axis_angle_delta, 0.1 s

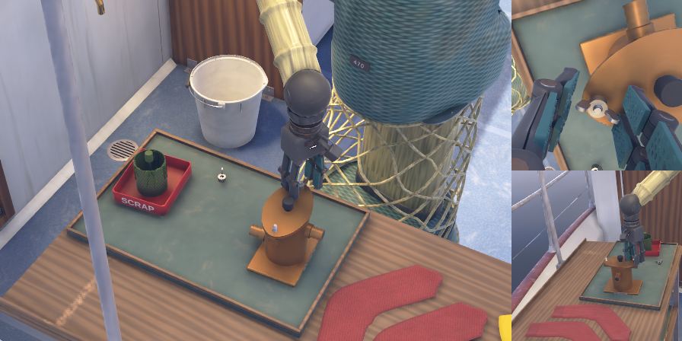R 659 187 1012, 0 1 -100, 96 -29 0, 45. Camera 1635 904 2259, -53 -46 -71, -66 75 1

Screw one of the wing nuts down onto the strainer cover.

position: 0.1 -0.1 0.0; rotation: 0.01 -0.01 1.00 26.1
